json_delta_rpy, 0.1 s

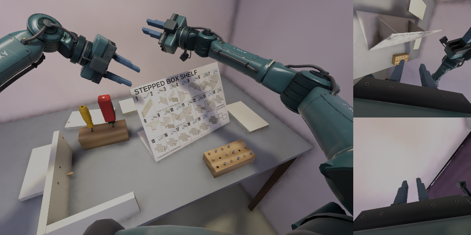R 720 -175 433, 75 65 13, -47 65 -60, 23. L 573 -74 343, -2 -78 -62, 2 -62 78, 40. Base. Head -22 42. Camera 107 -32 579, 69 -28 -67, -37 -93 0

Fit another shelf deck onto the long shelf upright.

{"base": {"forward": 4.2, "left": -15.1, "turn_left": -0.2}}
